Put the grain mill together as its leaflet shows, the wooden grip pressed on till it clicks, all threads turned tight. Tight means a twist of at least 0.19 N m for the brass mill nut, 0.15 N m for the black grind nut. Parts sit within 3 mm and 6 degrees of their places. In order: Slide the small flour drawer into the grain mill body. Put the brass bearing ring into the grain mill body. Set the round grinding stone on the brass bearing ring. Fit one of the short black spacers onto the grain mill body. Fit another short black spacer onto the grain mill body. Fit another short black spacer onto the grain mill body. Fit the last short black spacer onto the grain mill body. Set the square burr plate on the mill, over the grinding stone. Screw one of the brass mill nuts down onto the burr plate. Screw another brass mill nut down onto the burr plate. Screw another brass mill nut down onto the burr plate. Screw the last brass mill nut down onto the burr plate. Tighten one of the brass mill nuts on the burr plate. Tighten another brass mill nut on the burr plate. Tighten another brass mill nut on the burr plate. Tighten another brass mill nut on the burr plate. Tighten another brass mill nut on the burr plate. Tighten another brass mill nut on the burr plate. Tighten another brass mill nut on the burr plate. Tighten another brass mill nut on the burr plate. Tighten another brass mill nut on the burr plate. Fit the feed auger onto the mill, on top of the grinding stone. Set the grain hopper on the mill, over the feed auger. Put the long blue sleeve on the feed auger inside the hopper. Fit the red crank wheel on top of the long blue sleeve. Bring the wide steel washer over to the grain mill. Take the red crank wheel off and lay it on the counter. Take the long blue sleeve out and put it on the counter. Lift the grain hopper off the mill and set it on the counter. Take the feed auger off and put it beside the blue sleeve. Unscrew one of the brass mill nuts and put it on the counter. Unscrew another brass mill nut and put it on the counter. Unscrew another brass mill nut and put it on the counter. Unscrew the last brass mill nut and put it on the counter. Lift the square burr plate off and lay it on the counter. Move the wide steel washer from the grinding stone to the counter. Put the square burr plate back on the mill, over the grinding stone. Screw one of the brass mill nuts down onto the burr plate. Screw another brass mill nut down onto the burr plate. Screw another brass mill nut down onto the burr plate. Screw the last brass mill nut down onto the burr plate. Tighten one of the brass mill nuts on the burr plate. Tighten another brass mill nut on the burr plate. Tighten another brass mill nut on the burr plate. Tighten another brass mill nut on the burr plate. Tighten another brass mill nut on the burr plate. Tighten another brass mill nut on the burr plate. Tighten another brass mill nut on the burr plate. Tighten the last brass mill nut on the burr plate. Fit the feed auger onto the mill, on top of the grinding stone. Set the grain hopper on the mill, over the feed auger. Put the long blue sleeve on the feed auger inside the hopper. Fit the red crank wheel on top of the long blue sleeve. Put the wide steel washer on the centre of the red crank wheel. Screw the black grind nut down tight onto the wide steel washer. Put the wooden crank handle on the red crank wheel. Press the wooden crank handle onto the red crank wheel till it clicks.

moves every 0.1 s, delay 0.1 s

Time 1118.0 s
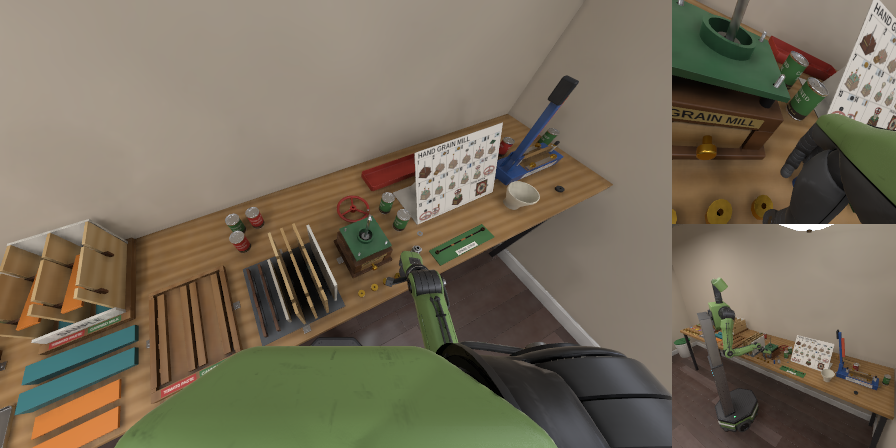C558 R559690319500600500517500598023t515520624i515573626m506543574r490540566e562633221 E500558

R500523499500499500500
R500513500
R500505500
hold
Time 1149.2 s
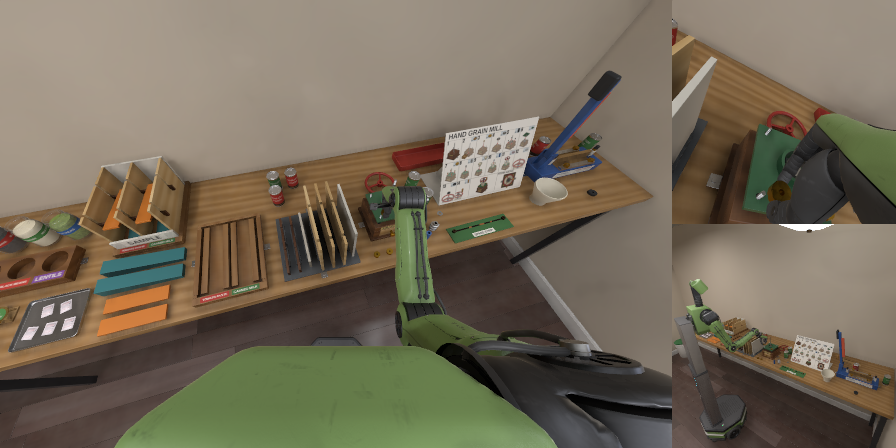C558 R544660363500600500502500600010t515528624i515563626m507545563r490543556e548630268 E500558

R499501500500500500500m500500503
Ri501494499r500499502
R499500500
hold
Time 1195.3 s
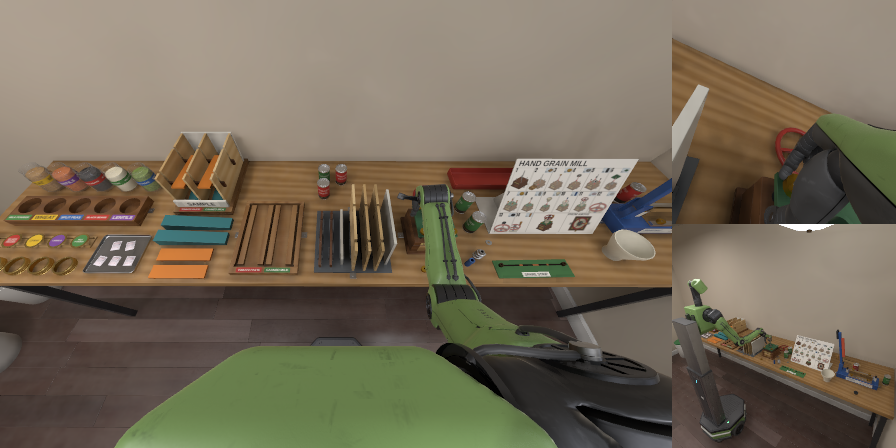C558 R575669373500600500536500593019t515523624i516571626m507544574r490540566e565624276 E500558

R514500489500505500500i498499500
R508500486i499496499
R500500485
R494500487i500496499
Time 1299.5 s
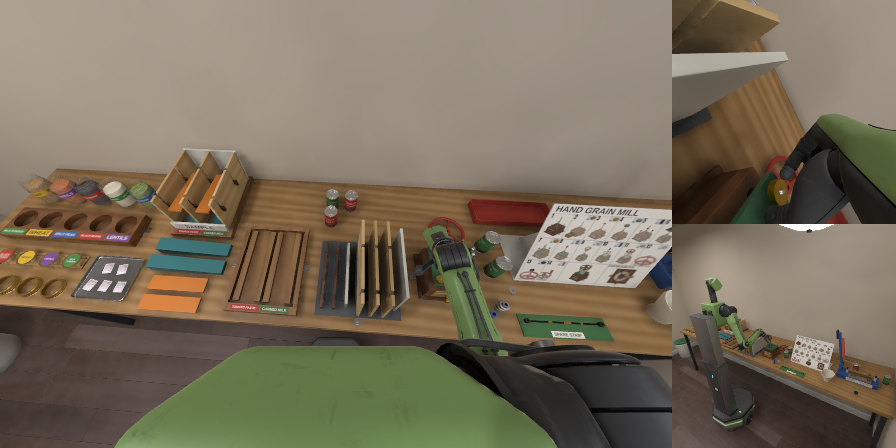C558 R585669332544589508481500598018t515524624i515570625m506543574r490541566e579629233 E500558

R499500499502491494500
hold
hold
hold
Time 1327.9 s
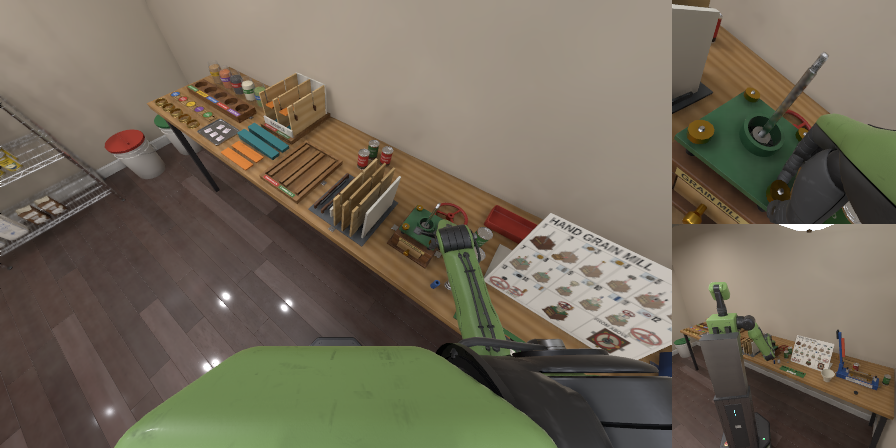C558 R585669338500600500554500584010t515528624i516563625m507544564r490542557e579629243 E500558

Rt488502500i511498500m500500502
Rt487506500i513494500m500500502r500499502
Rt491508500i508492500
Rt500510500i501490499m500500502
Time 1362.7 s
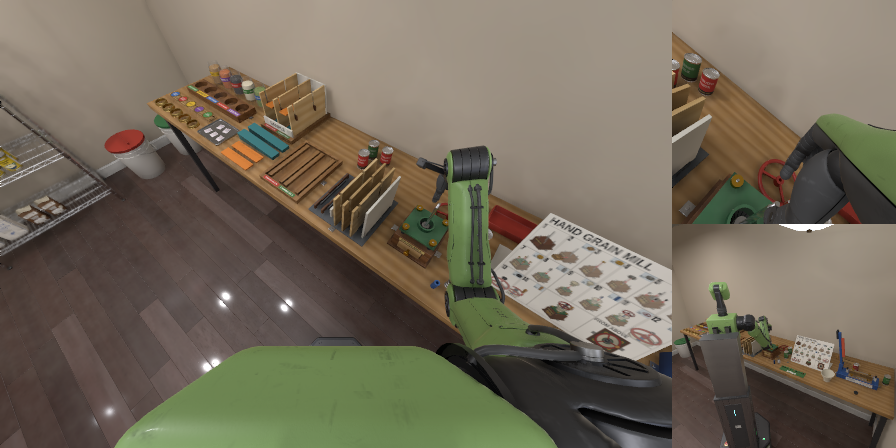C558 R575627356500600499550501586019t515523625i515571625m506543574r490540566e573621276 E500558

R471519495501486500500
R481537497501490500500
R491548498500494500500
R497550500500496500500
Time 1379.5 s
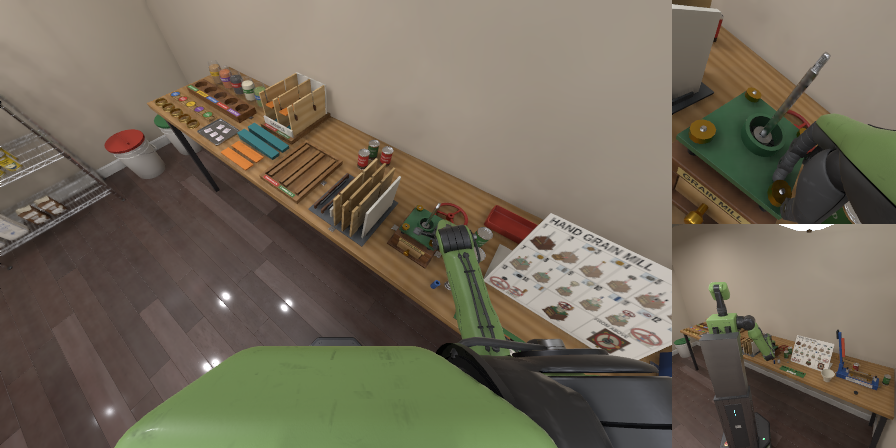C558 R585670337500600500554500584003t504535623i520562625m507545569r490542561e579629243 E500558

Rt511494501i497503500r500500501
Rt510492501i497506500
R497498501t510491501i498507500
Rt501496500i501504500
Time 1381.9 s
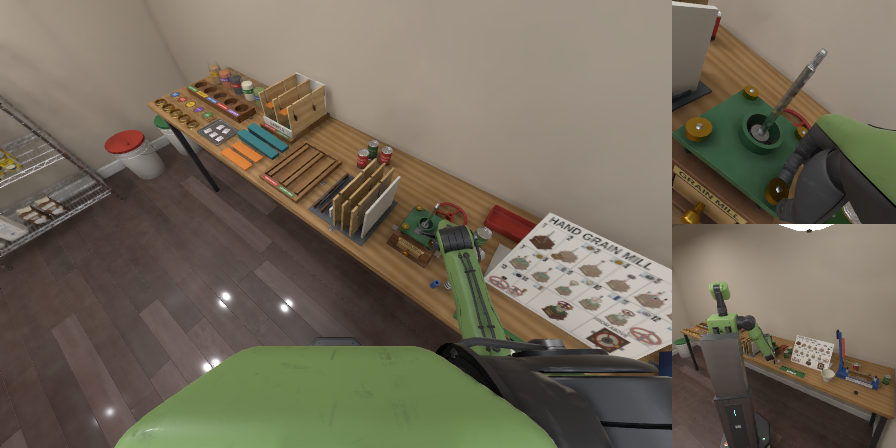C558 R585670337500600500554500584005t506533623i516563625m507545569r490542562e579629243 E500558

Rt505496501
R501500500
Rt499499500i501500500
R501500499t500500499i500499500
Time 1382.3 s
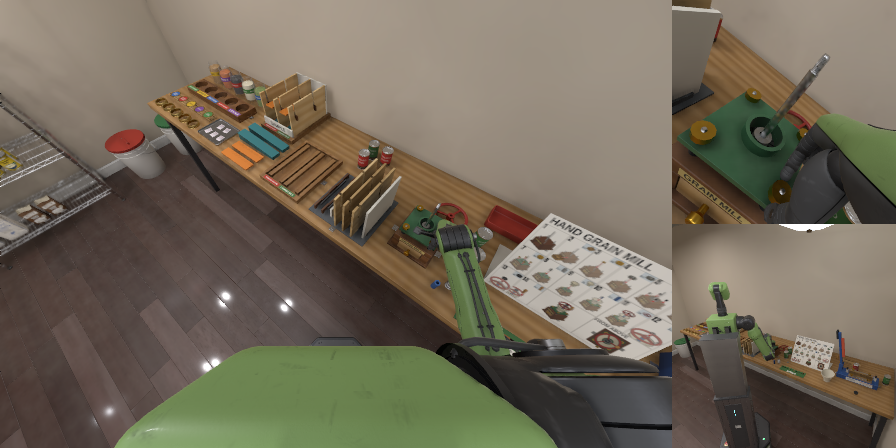C558 R585669338500600500555500584017t516525624i515569625m507545569r490542562e579629243 E500558

Rt499500500i500499500m500500502r500499502
Rr500498504
Rm499500502
Rt500498500i500502500m499500502
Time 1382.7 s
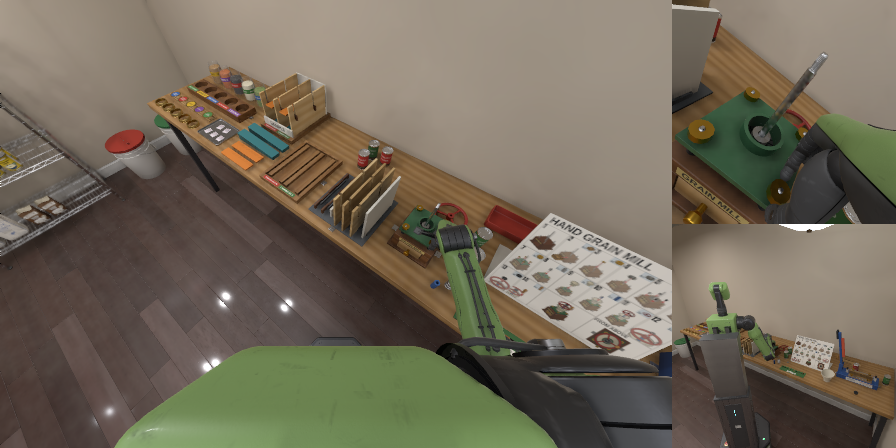C558 R585669337500600500555500584017t515525624i515569625m507545571r490541564e579629243 E500558

hold
R500498500m500500502
R499497500
R500492500500501500500m500499501
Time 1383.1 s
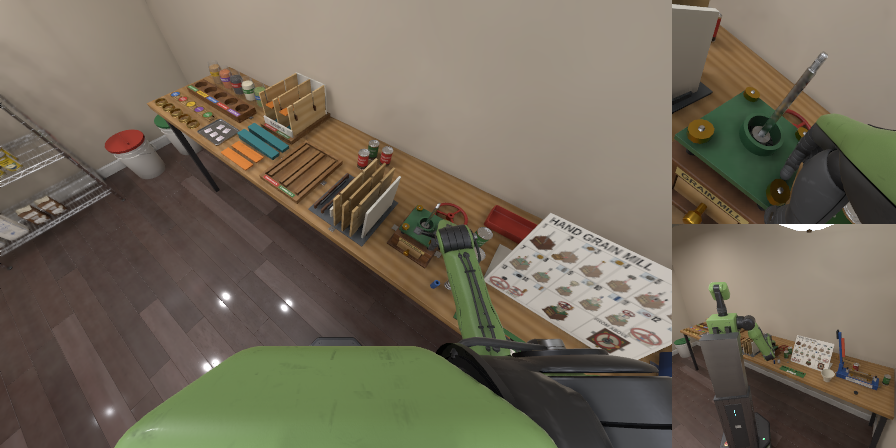C558 R585669337500600500555500584019t515523624i515571625m506545573r490540566e579629243 E500558

R500482500500503500500m500499501
R500477495500505500500
R500481483500506500500
R500489479500505500500
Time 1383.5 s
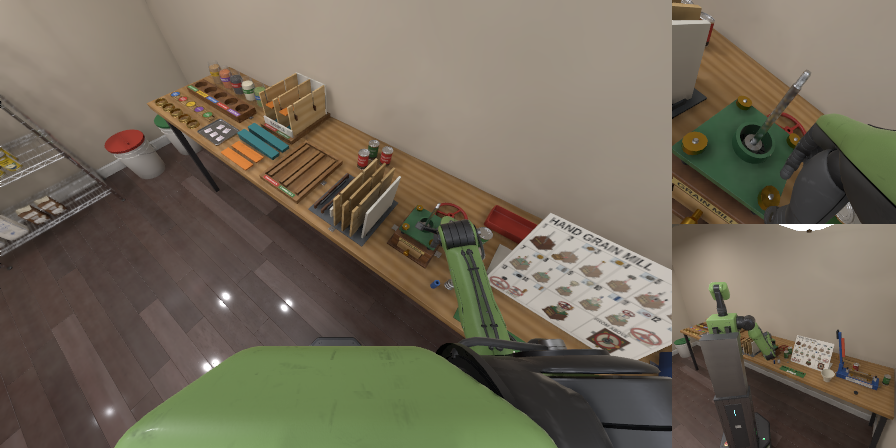C558 R585663337500600500558500582019t515523624i515571625m506544574r490540566e581628244 E500558

R500495487500503500500
hold
R499500501
hold
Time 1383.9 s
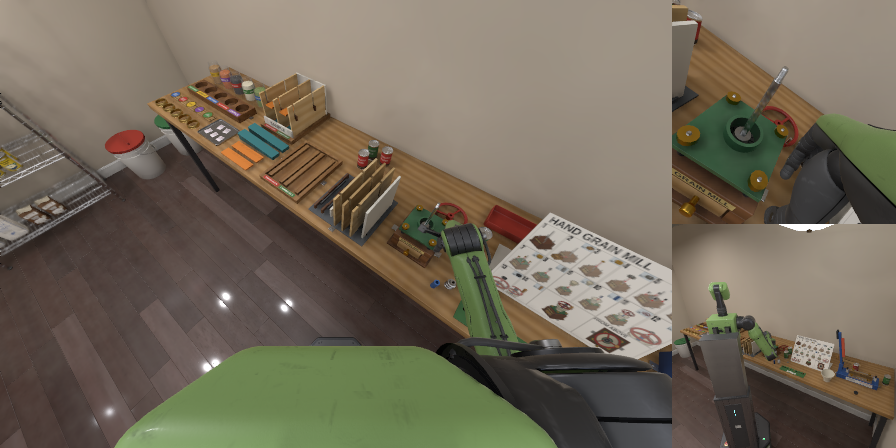C558 R585660331500600500562500579019t515523624i515571625m506544574r490540566e583627240 E500558

B500500504
R500500499500500500500 B500500515
B500500533
R499500501 B501500550
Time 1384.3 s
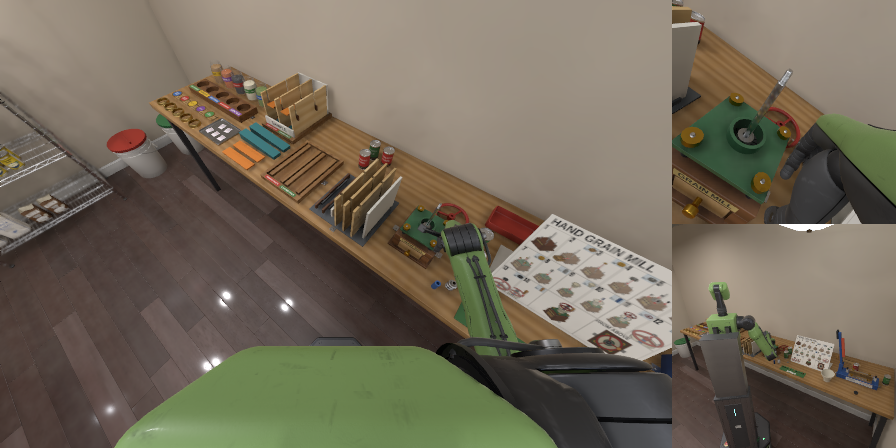C558 R585660331499600500562500579019t515523624i515571625m506544574r490540566e583627241 E500558

R498500503 B500500561
B500500566
B499500568
B500500564
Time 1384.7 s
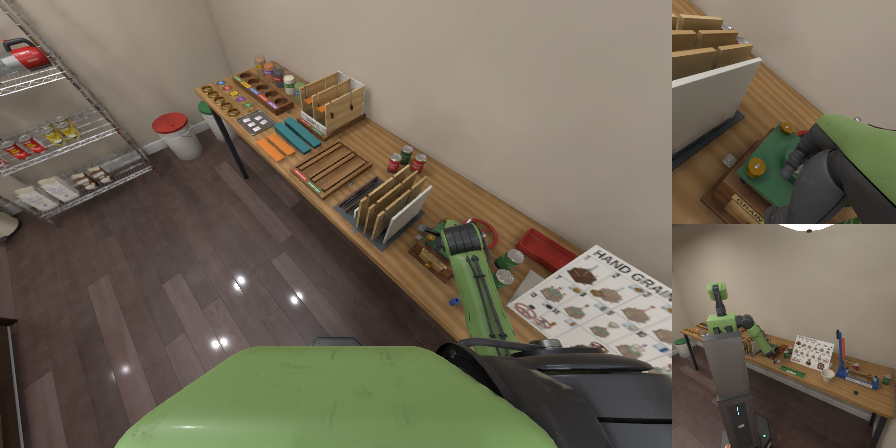C558 R585660331499600500562500579019t515523624i515571625m506544574r490540566e583627239 E500558

B499500553
B499500537
B499500520
R501500498
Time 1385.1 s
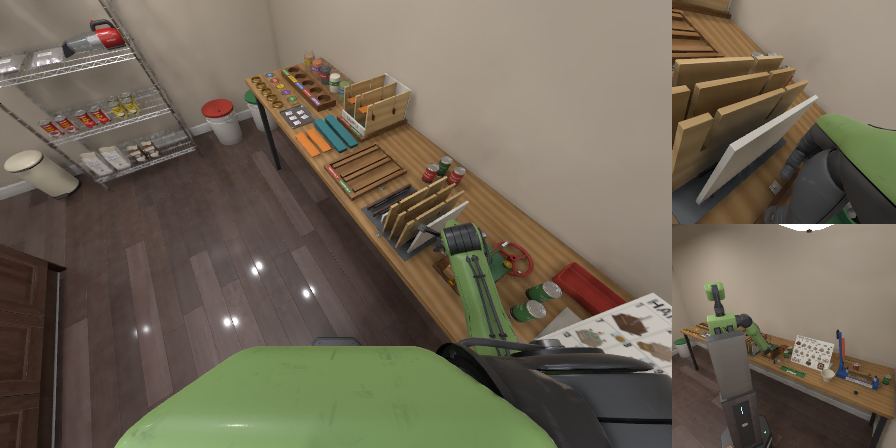C558 R585660331499600500562500579019t515523624i515571625m506544574r490540566e583627240 E500558

hold
hold
hold
hold
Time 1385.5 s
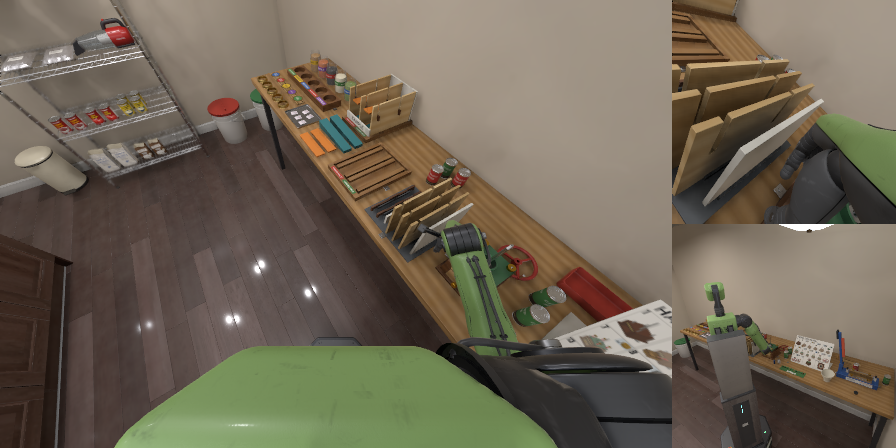C558 R585660331499600500562500579019t515523624i515571625m506544574r490540566e583627240 E500558

R502500501500501500500
R513503504499506500500
R525506507499512500500
R534507510499516500500
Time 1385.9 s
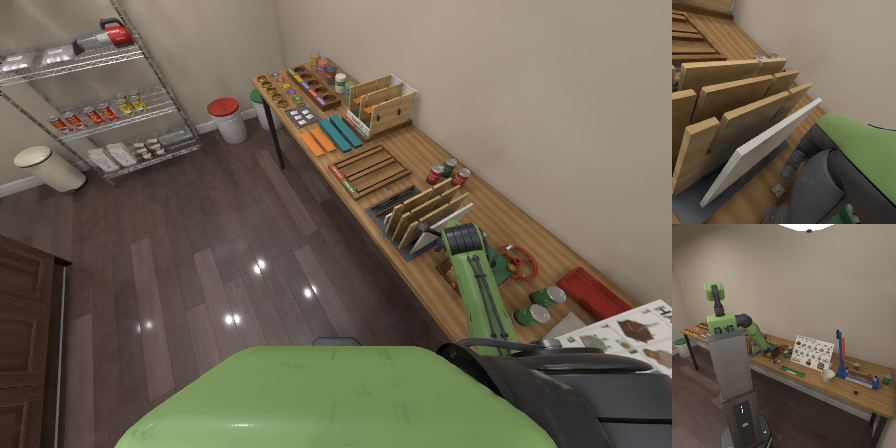C558 R589661332499600499566501575019t515523624i515571625m506544574r490540566e585626242 E500558

R539506511499518500500
R541504509499519500500
R541502507499519499500
R541500505500519499500
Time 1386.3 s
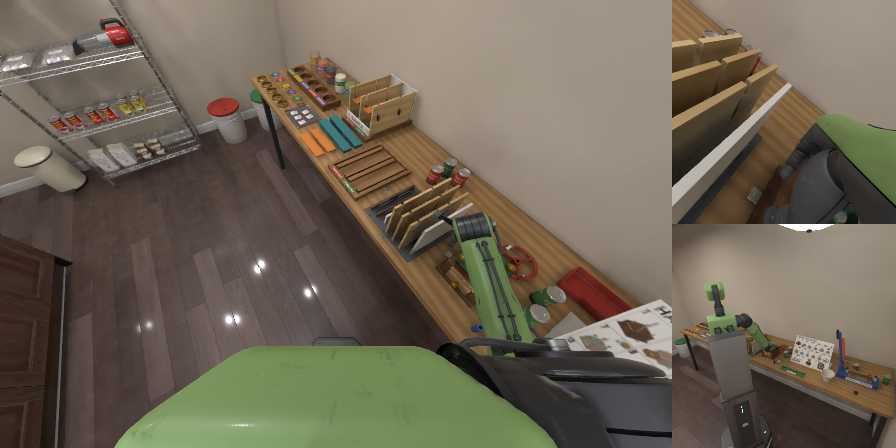C558 R602663336498600498581502558019t515523624i515571625m506544574r490540566e588623248 E500558

R541498504501519499500
R539497502501518499500
R537496500501517499500
R531496499501514499500
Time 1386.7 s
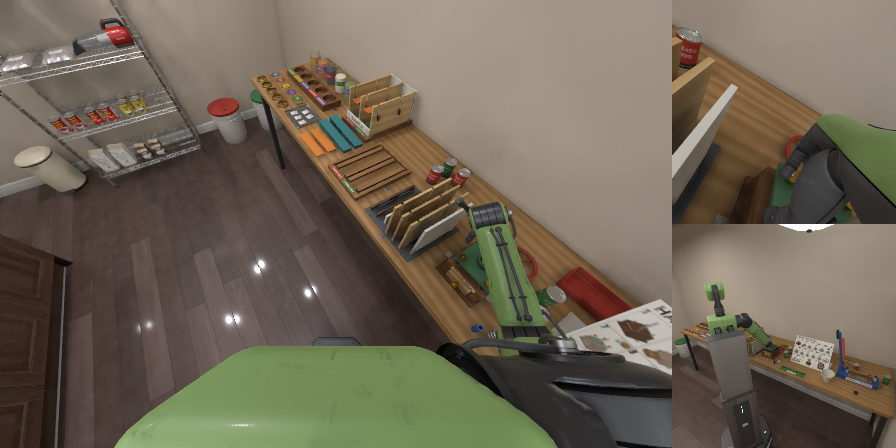C558 R619663338499600499594501534019t515523624i515571625m506544574r490540566e593619255 E500558

R523496498501511499500
R513497498
R504499499500502500500
hold
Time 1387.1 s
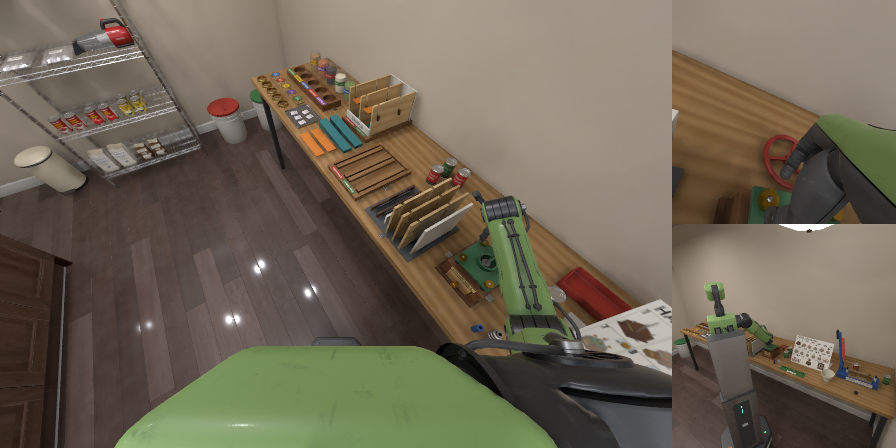C558 R629662338500600500598500518019t515523624i515571625m506544574r490540566e596616259 E500558

hold
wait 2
R501500499
hold
R500500499500500500500
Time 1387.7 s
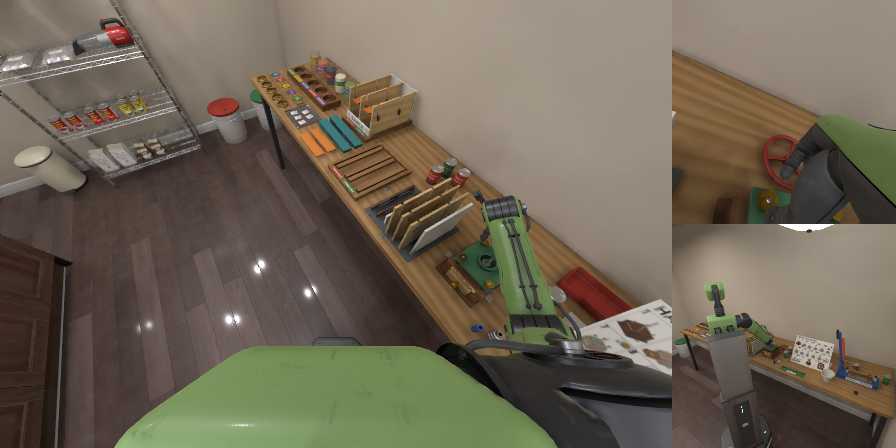C558 R629662338500600500598500518019t515523624i515571625m506544574r490540566e596616259 E500558

hold
hold
hold
R500508500500497500500
R500517499500494500500
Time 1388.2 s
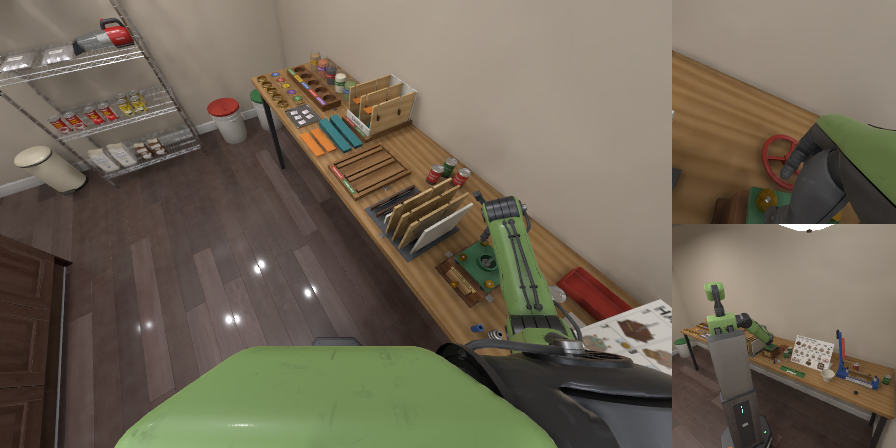C558 R629662338500600500598500518019t515523624i515571625m506544574r490540566e596616259 E500558

R500519499500493500500
R500514500500494500500
R500508500
R499503500
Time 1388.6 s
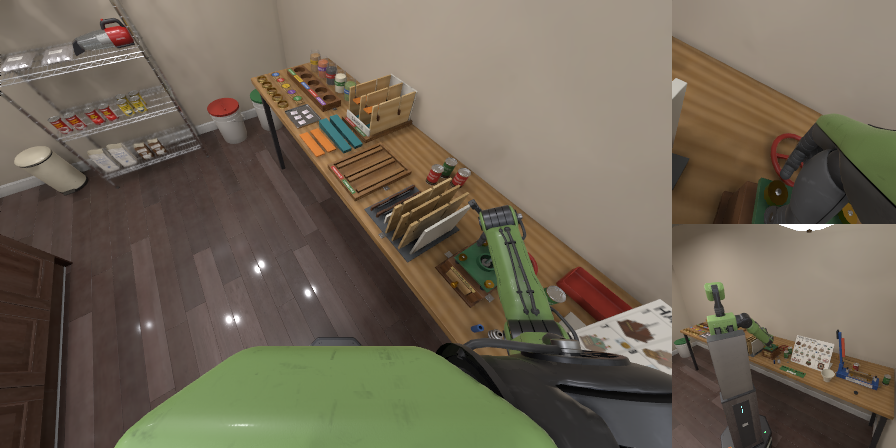C558 R629669338500600500596500527019t515523624i515571625m506544574r490540566e595617257 E500558

hold
hold
Rt500504500i500497500
Rt500505500i500496500
Ri500496500
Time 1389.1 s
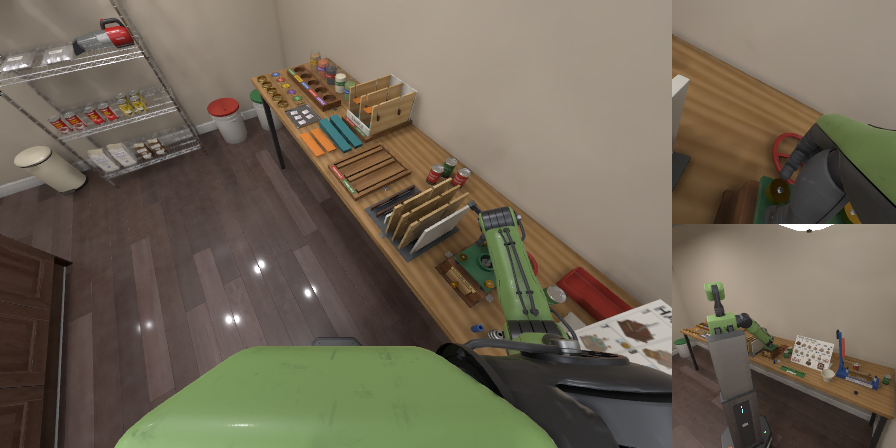C558 R629669338500600500596500527015t515526624i515569625m506543574r490540566e595617257 E500558

Rt500504500i500496500
Rt500504500i500496500
Rt500499500i500496500
Rt500501500i500499500
Rt501506498i501495498m500500499r500500499
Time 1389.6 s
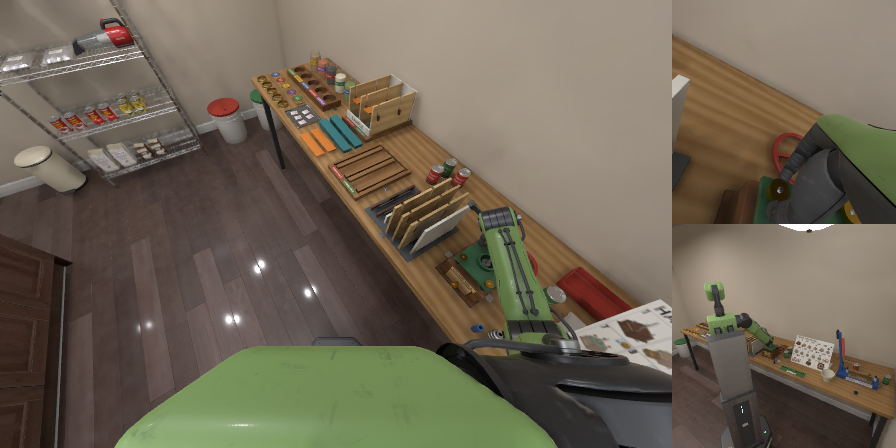C558 R629669338500600500596500527012t515527625i515565626m506543574r490540566e595617257 E500558

Rt501513497i502489497m500500497r500500497
Rt501516495i502486495
Ri502486496m500500497r500500497
Rt502515496m500500497r500500497
Rt501509498i501491498m500500497
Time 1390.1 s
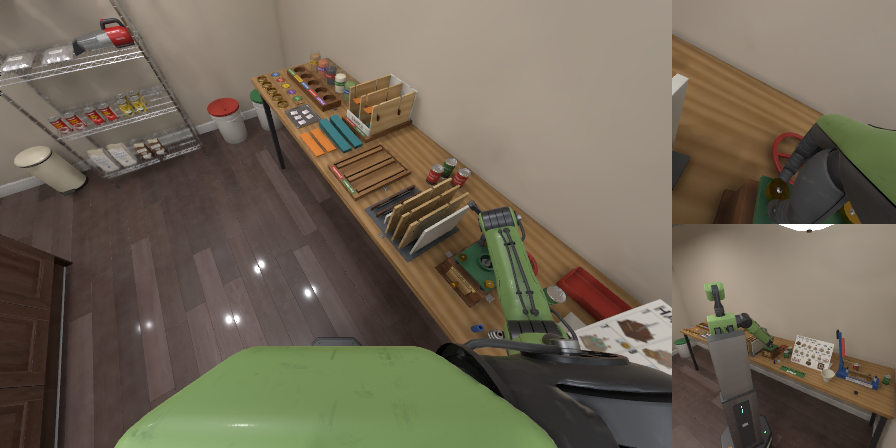C558 R629669338500600500596500527009t515530624i516564625m506544571r490540562e595617257 E500558

Rt501506499i500494499m500500497r500500497
Rm500500497
Rm500500497r500501497
Rm500500497
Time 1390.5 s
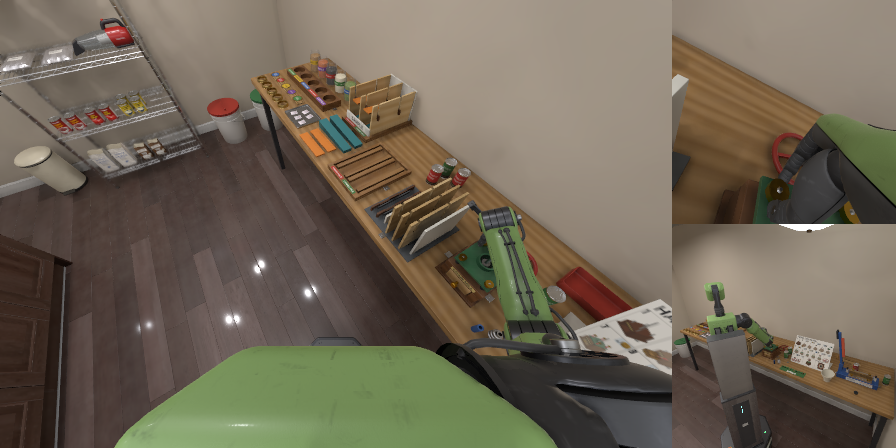C558 R629669338500600500596500527010t515529624i515564625m506544567r490540559e595617257 E500558

hold
Rm500501498r500501499
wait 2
Rt501509497i502491497m500499502r500499501
Rt500496500i500504500m500499503r500499502
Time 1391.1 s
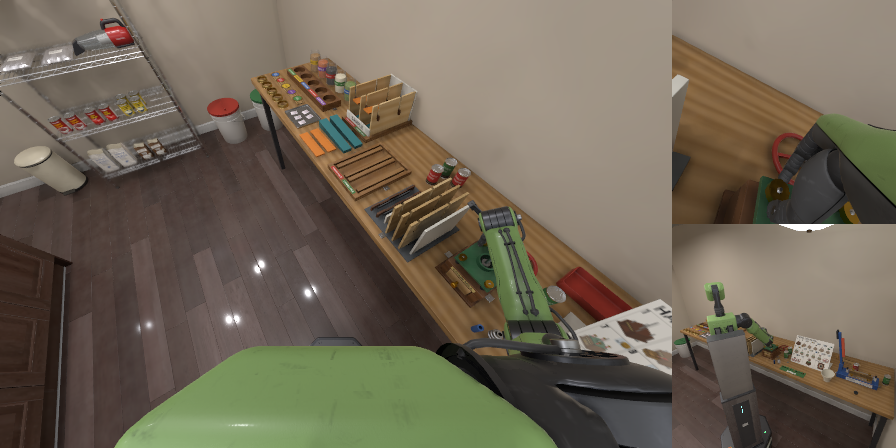C558 R629669338500600500596500527010t515529624i515564625m507545564r490542557e595617257 E500558

Rt498495500i501505500m500499503r500499503
Rt493497500i506503500m500500503r500500503
Rt488502500i512498500
R500500500t486506500i514494500m500500502r500500502
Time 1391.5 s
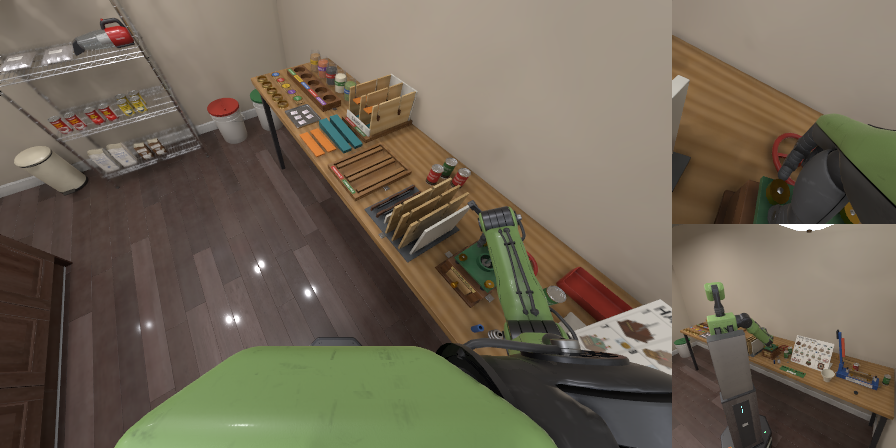C558 R629669338500600500596500527015t508526624i522567625m507544568r490541560e595617257 E500558

Rt490508500i509493500m500500502
Rt500511500i501490499r500499502
Rt509515499i494485496
Rt514517497i492483494m500500501r500500501
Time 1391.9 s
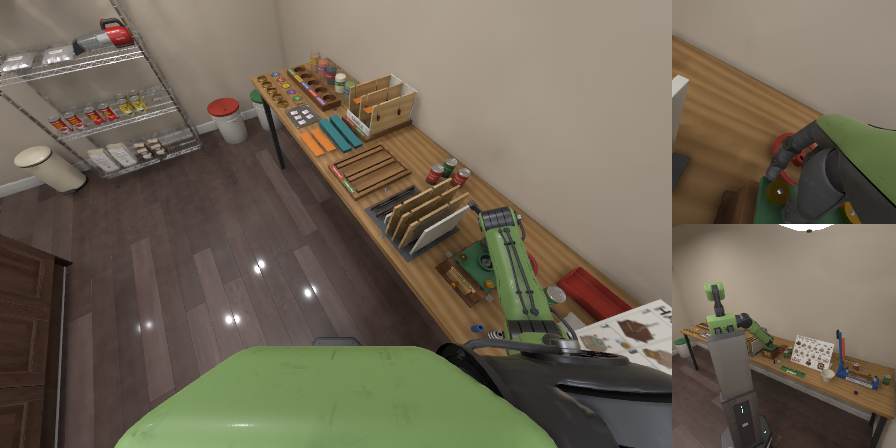C558 R629669338500600500596500527001t500535624i530559625m506544570r490540562e595617257 E500558

Rt515509499i493487496
Ri493488495
Rt515509498
Rt514511497i493487494
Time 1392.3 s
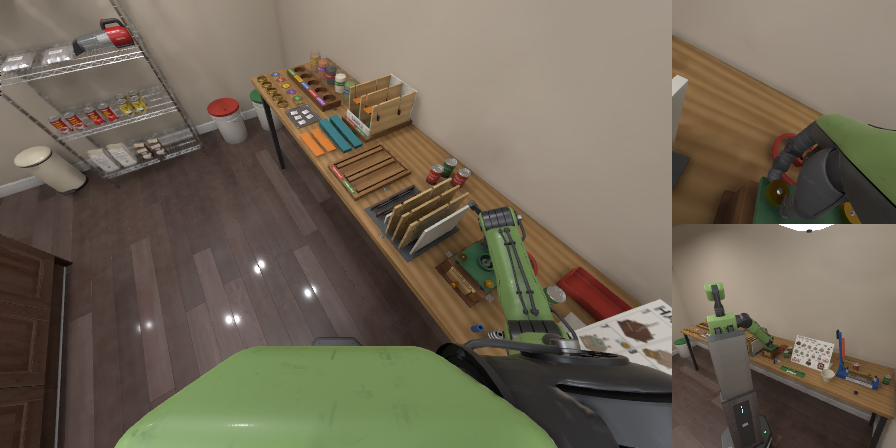C558 R629669338500600500596500527000t503536625i527559626m506544570r490541563e595617257 E500558

Rt515512496m500500501r500500501
Rt514513495i494486493
Rt515513495i496485494
Ri497485494
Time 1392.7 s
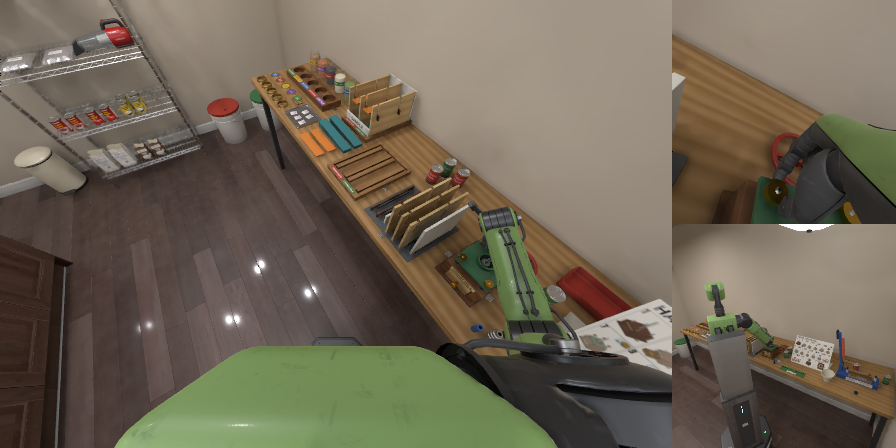C558 R629669338500600500596500527002t505535623i520561625m506544571r490541564e595617257 E500558

Ri498485494
Rt509493501i497504500
Rt506489502i498508501
Rt505489501i500509501
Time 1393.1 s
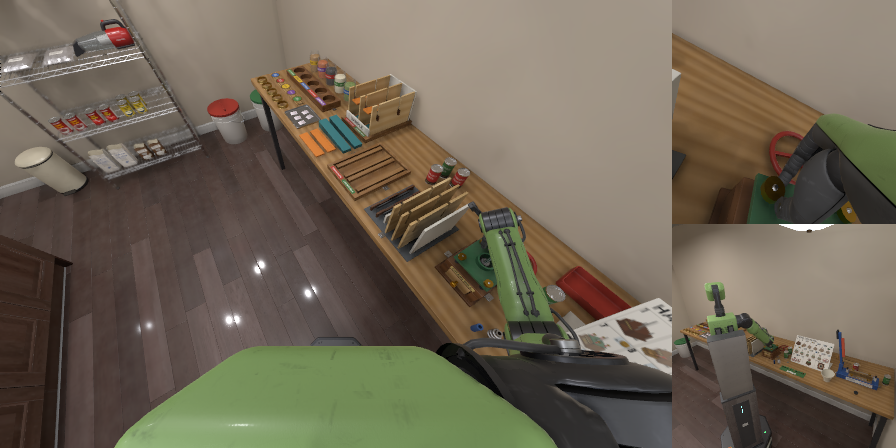C558 R630670337500600500596500527005t509532623i516562625m507544571r490541564e595617257 E500558

Rt498495500i504505500
Rt490501500i510500500
Rt486506500i513495500
Rt488508500i512493500
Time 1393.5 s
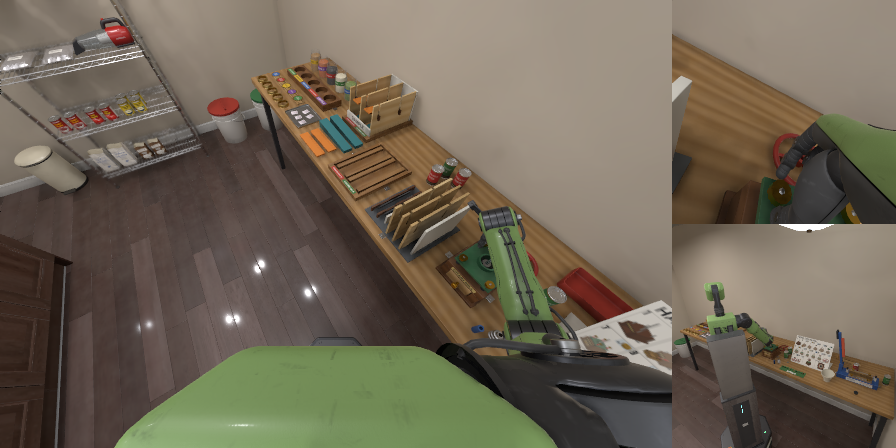C558 R629669338500600500596500527015t507526624i523568625m506544571r490541564e595617257 E500558

R500500500t496509500i505491499
Rt506513499i496487497
Rt513516498i492483495
Rt515510499i493487496
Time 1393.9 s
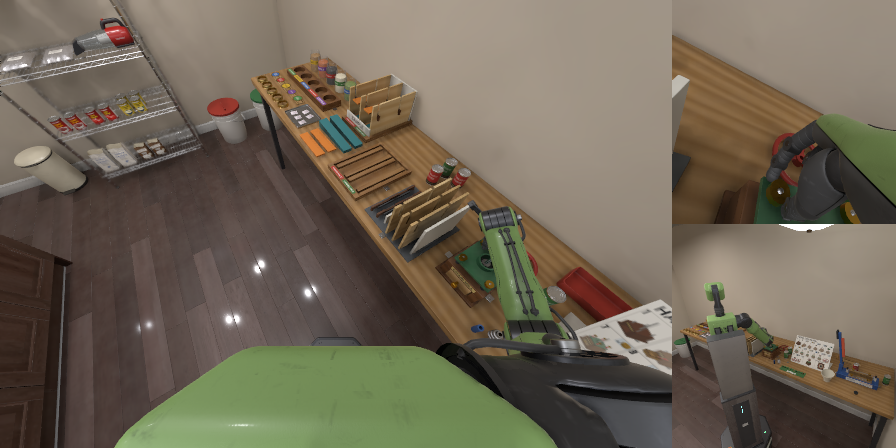C558 R629669338500600500596500527000t501536624i529558624m506544571r490541564e595617257 E500558

hold
Rt514510498i493488495
R499500500t515511497i493487494
Rt515512496i493487494
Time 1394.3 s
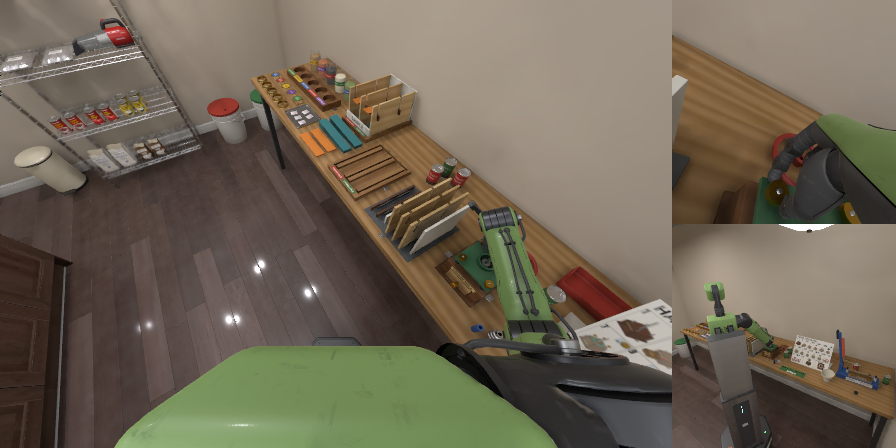C558 R630669338500600500596500527001t504535624i527559626m506544571r490541564e595617257 E500558

Ri494486494
Rt514513495i494486494
Rt515513495
Rt515514495
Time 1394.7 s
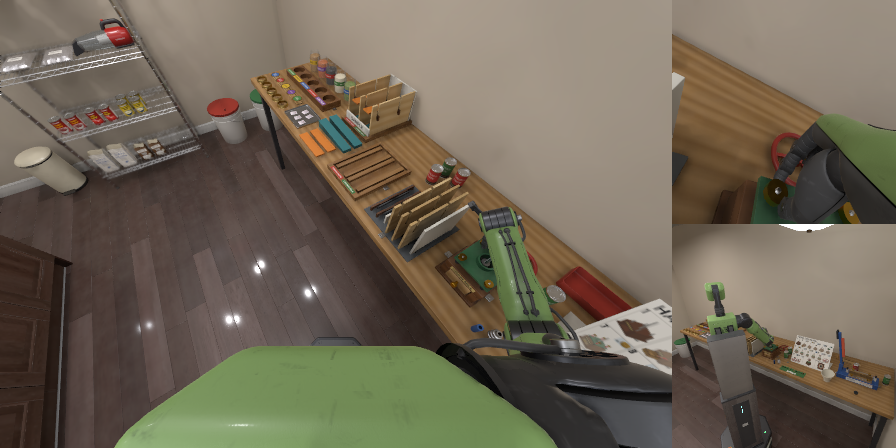C558 R629669338500600500596500527002t505535623i519561625m506544571r490541564e595617257 E500558

Rt508494501i497503500
Rt506490502i498507501
R497498506t505489502i499509501
Rt501494500i502506500
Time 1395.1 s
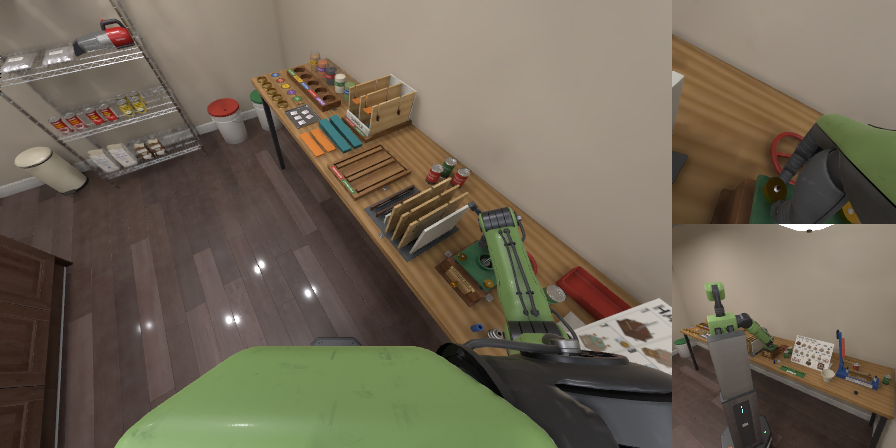C558 R629669338500600500596500527011t513528624i515565625m507544571r490541564e595617257 E500558

Rt493499500i508501500
Rt487504500i513496500
Rt486507500i513493500
R500500499t492509500i508492500
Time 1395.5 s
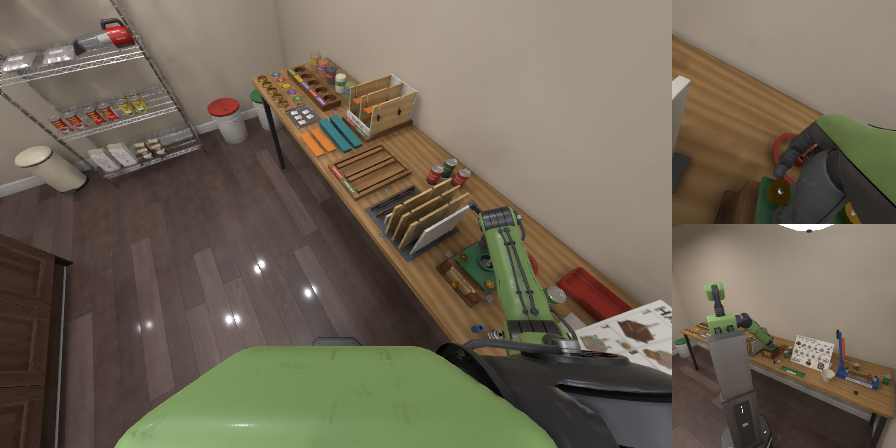C558 R629669338500600500596500527013t504527625i526566626m506544571r490541564e595617257 E500558

R499500500t502512499i499489498
Rt511516498i493485495
R500500500t513516497i491483494
Rt514509499i493487495
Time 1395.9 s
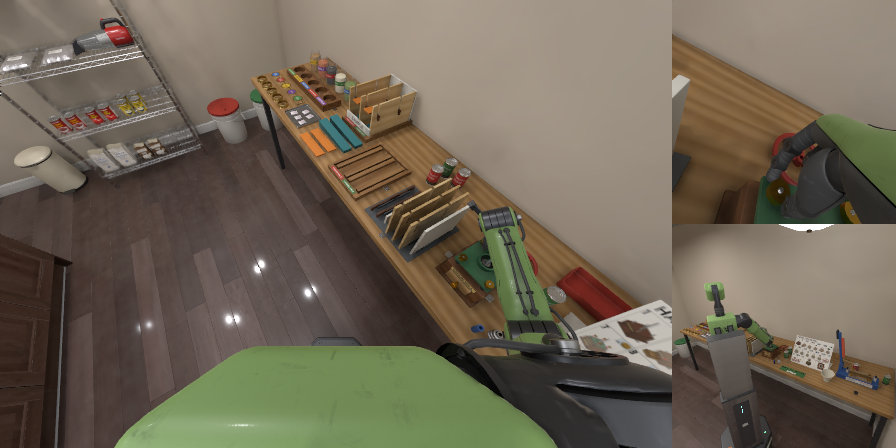C558 R629669338500600500596500527000t502537624i529558625m506544571r490541564e595617256 E500558

hold
Rt515509498i494488495
Ri493487494
Rt515511497
